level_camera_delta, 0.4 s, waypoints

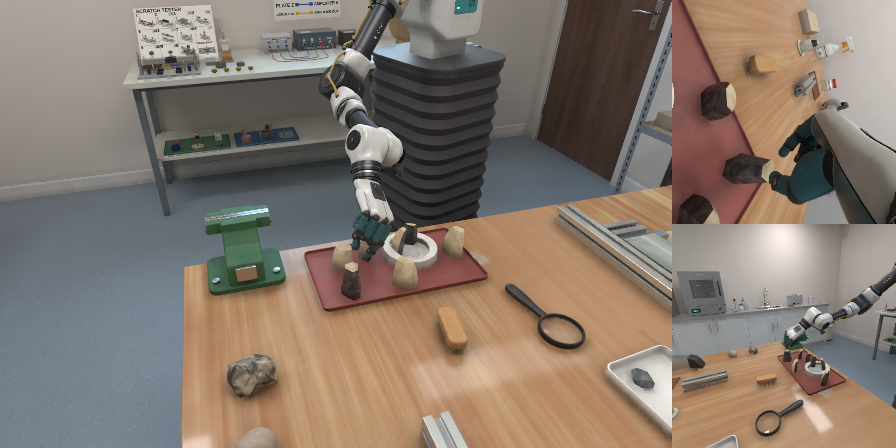R 45 552 775, -41 87 -29, 54 -3 -84, 10, tips 15 29 124, 15 65 126, 7 43 74, -10 40 66, -21 39 59. Base. Camera 660, -1 54 84, 100 2 0

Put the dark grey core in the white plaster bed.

R497505498500500500518t500488501i500512500m500500500r500500500l500500499 B500500500
